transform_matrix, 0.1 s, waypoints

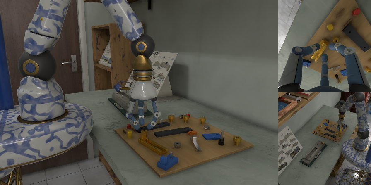R 349 -170 75, -1 1 -100, 98 19 0, 29, tips 0 -23 146, 19 11 146, -19 11 146. Base. Camera 39 -784 351, 42 87 -24, 90 -44 -1
matrix: -0.188 0.982 -0.005 0.349 0.982 0.188 0.007 -0.170 0.008 -0.004 -1.000 0.075; gripper: 0.029; thumb: 0.000 -0.023 0.146; index: 0.019 0.011 0.146; middle: -0.019 0.011 0.146
base: 0.000 0.000 0.000

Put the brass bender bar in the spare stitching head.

matrix: -0.183 0.983 -0.004 0.348 0.983 0.183 0.008 -0.170 0.009 -0.002 -1.000 0.073; gripper: 0.030; index: 0.020 0.012 0.147; middle: -0.020 0.012 0.147
